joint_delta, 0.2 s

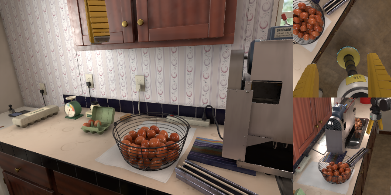R joints -7 -4 104 0 89 7, 438 45 504, 1 -1 -100, 0 -100 1, 107. Torso joints 386. Camera 393 -382 492, 32 90 -28, 94 -35 -5

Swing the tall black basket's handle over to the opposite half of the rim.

R462528542492479548460
